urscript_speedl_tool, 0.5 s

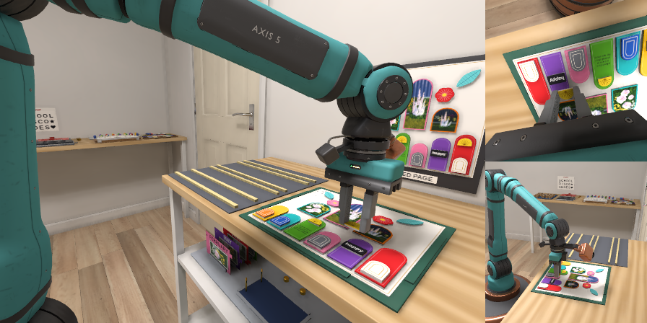R 207 199 379, 0 100 1, -61 -1 79, 27. Base. Camera 249, 0 23 97, 100 -1 0

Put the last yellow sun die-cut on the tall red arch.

speedl(in_tool([-0.018, -0.077, 0.016, 0.00, 0.00, 0.00]), a=5)
rq_move(206)
set_base([0.000, 0.000, 0.000])
